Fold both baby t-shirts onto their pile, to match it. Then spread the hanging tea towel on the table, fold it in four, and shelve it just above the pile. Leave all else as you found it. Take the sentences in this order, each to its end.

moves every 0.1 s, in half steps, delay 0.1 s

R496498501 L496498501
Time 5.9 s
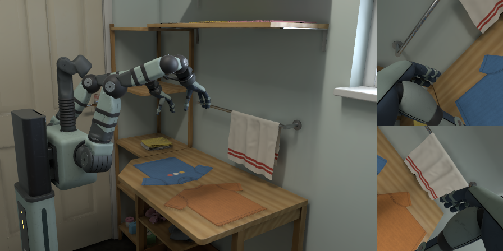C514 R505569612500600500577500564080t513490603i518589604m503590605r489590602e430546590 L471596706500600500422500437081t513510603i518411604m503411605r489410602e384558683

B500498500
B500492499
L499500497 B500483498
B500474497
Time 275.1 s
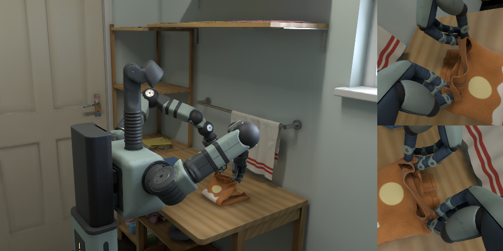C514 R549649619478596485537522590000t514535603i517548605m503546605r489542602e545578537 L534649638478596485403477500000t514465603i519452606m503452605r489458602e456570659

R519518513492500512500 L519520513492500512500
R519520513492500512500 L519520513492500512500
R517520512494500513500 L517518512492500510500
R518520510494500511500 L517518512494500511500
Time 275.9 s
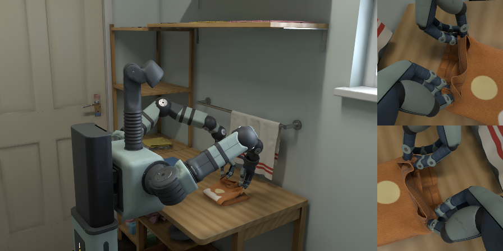C514 R557658624462589474531538587000t514535603i517548605m503546604r489542602e545585551 L542657643462589475408462503000t514465603i519452605m503453605r489458602e469580656

R507512504496500505500 L507512504496500505500
R501506503 L503506503
hold
hold
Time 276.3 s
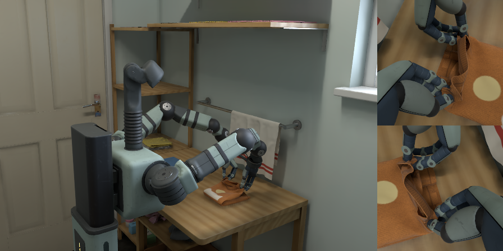C514 R559660625459587472529542586000t514535603i517548605m503546604r489542602e544588556 L544660645459587472409459504000t514465603i519452605m503453605r489458602e473584655

hold
hold
L498500499499500502500
R502504501499500502500 L500504500
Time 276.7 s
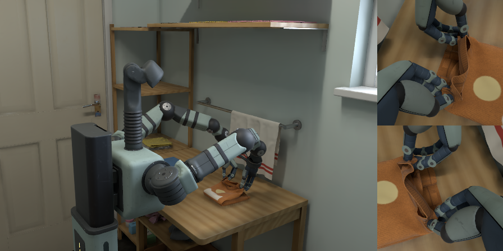C514 R558660625459587472530542586000t514535603i517548605m503546604r489542602e544588556 L544660645459587472409459504000t514465603i519452605m503453605r489458602e473583655

R506512502496500505500 L504512501496500505500
R506518502496500507500 L505518504496500507500
R508518503496500507500 L507520504496500507500
R506516500496500507500 L505516504496498507500
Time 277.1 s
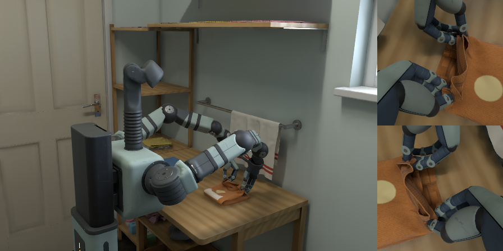C514 R560663626456584470528545585000t514535603i517548605m503546604r489542602e544590559 L545663645456585470411455505000t514465603i519452605m503453605r489458602e475586654

R504512501496500507500 L504512501496498507500
R504508501496500507500 L504510501496500507500
R504506501496500507500 L504508501496500507500
R502504501t501515493i500488495m500496498 L502504501496500505500t501484493i498512495
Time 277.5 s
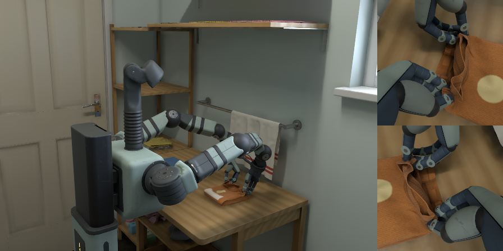C514 R561665626451581467525549583000t514535603i517548605m503546604r489542602e543594563 L546665646451581467413451507000t514465603i519452605m503453605r489458602e479591652

R499502502497500501500t500507498i500493498m500499500r500503500 L499502502t500492497i498507497m500503498r500497500
R500500500t499496501i501501500m500504501r500508500 Lt499503501i499500500m500498500r500492500
Rt499491502i501505500m500507501 L498500499t498509501i500496500m500494500
R500498500t498492502i501504500m500505501r500507500 L500498500t498507501i500497500m500496500r500493500
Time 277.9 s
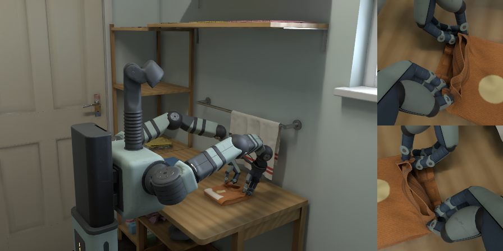C514 R562666627450580466525551582002t514534603i517548605m503548605r489547602e541596566 L546666646450580466414449507003t514467604i518451605m503452605r489454602e481593651

R500498500503500499500t499490501i500506500m500506500r500507500 L502498501t499510501i500494500m500494500r500493500
R502498501503500497500t499497500i500502500m500502500r500503500 L501498503503500499500t500503500i500498500m500499500r500497500
R504496501t500495500i500504500m500504500r500505500 L503496503503500497500t500504500i500496500m500496500r500495500
R506496502501500496500t500499500i500501500m500501500r500502500 L503496503t500501500i500498500m500498500r500498500
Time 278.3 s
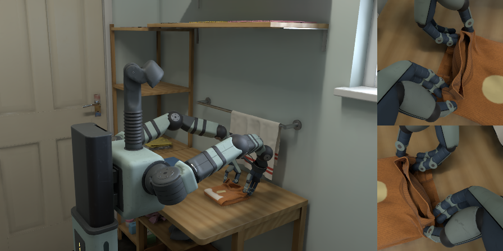C514 R563666627451581467525549583016t512525605i518554605m503554605r489553602e541596566 L547666647451580467414450507016t513475605i518446605m503447605r489447602e481594650

R503498503t500496500i500504500m500504500r500505500 L505496504501500496500t500505500i500495500m500495500r500494500
R505498504504500495500t500496500i500504500m500504500r500504500 L507498504504500495500t500504500
R507496504505500491500 L508496507505500491500
R511494504508500490500 L508494507508500490500
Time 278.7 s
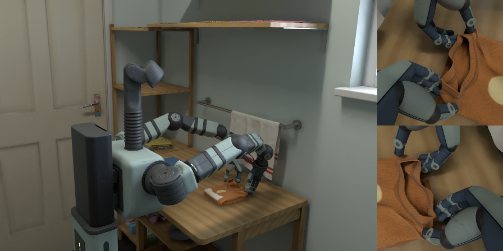C514 R564666629454583468527547584024t512521605i518558605m503558605r489558602e541596567 L549666648453582468412452506025t512479604i518442605m503442605r489441602e482594650

R513494506508500490500 L509494510508500490500
R514496507508500490500 L513496511508500490500
R516496510508500490500 L515496512506500489500
R514494507508500488500 L511496510506500487500
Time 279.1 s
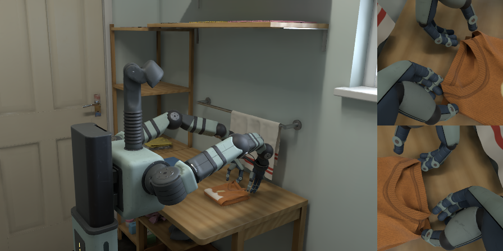C514 R568665630460587473530541586026t512520605i518559605m503559606r489559602e542595565 L552665651459587473409459504026t512480604i518441605m503442605r489441602e481592651

R513494506506500487500 L509494510508500488500
R509490505508498488500 L508490509508502488500
R508486503511496487500 L506484508509504486500
R509478499513494487500 L504478508508506484500
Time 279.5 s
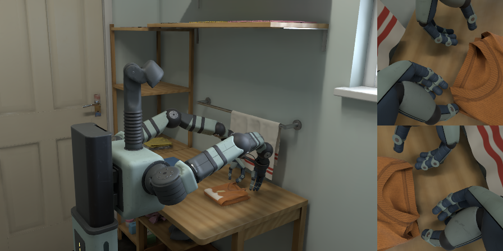C514 R571664632468592478532533589026t512520605i518559605m503559606r489559602e543594563 L555664653467592478406467502026t512480604i518441605m503442605r489441602e480591652

R509472499513492486500 L502472507508508482500
R508468496512492485500 L499466508508508482500
R506466494512492485500 L497466508510508482500
R503466492513490487500e510488465 L494466506508510484500
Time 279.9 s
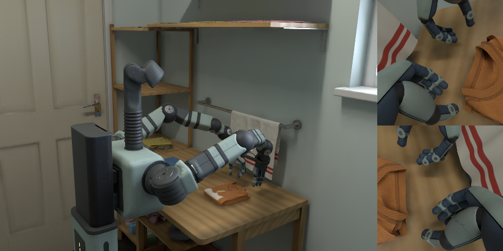C514 R574659632478596484531522593026t512520605i518559605m503559606r489559602e544590557 L556659655477596484403477505026t512480604i518441605m503442605r489441602e475586654

R500470487513486487500 L488468504508514484500
R498472482512482485500 L482470504508518484500
R493470478512480485500 L476472502510518484500
R490470473513482487500 L472472501510518482500e460484524
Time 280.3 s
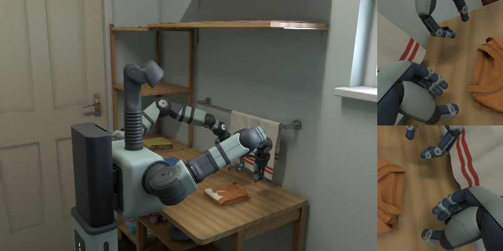C514 R574652630491599492521509597026t512520605i518559605m503559606r489559602e546586548 L554652657489599493402490516026t512480604i518441605m503442605r489441602e468580658

R489472471513482487500 L468472500508520482500
R489478475510486489500 L473478499506516487500
L485488499
hold
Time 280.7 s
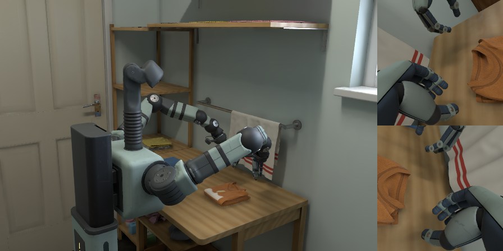C514 R573646625500600500511500599026t512520605i518559605m503559606r489559602e547582537 L549647657500600500404500527026t512480604i518441605m503442605r489441602e458576662

hold
hold
R496498499500498500500
L496498499
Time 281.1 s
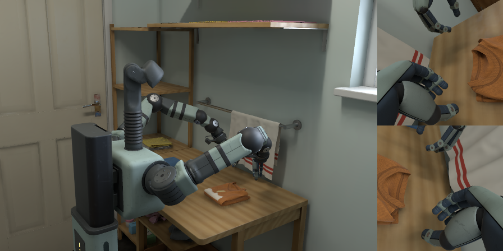C514 R573647625500600500511500599026t512520605i518559605m503559606r489559602e547582536 L549647657499600500404499527026t512480604i518441605m503442605r489441602e458576662

R499498497500500500500 L496498499
hold
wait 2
R492498497502496501500 L493498496499504497500m500499500
R487498495504492499500t500499500i500501500m500501500r500501500 L490498492498508495500t500501500i500499500
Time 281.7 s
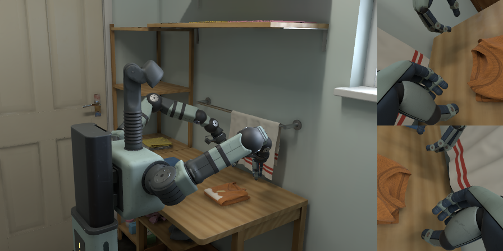C514 R573647625500600500510500600026t512520605i518559605m503559606r489559602e547582536 L549647657499600500404499527026t512480604i518441605m503442605r489441602e458576662

R483500494506490500500 L489500490498512495500
R481502494506490500500 L487502487498514493500t500501500m500499500r500499500
R480506491506488500500t500499500r500501500 L486504487496516492500
R477506492508486501500t500499500i500501500m500501500r500501500 L484504486496518492500t500502500i500499500m500499500r500498500
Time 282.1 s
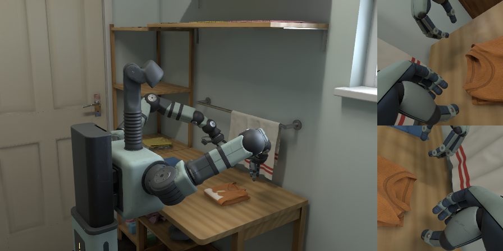C514 R570647624500600504503496600028t512519605i518560605m503560606r489560602e548583533 L547647655504600498407504536028t512481604i518440605m503440605r489440602e455576665

R475508492508484501500 L484508486496518492500
R474510491508484501500t500499500r500501500 L484510484496518492500i500499500m500499500
R474512491508484501500t500498500i500501500m500501500r500501500 L484512484496520492500i500499500m500499500
R474514491510484501500 L484512484494520492500t500501500i500498500m500498500r500499500
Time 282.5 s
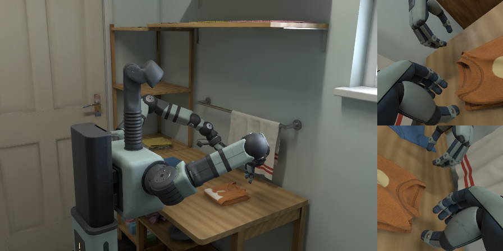C514 R565649623499599510491490599029t512518605i518561605m503561606r489561602e550584528 L544649652509599494413510548030t512482604i518439605m503439605r489439602e452578668

R475516492510484501500i500501500m500501500r500501500 L484514484494520492500
R475518492508484501500 L484516484496518492500i500499500
R475520493508484501500 L484520484496518492500
R475524493508486503500 L486524485494518492500
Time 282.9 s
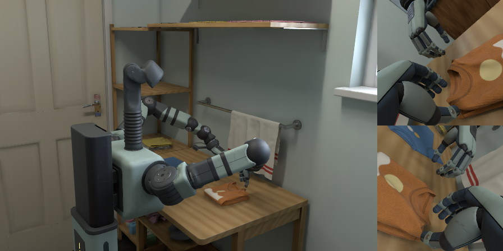C514 R560653621497599517480483596032t512517604i518562605m503562606r489562602e551588525 L541652648513599490421517559033t512483604i518438605m503438605r489438602e450582671

R477528492508488503500 L488530485494516494500
R479532495508488503500e512532496 L489532488496514494500
R482530496506488502500e511532498 L491532489496512494500
R485526495506490502500e508524501 L492528491497510497500
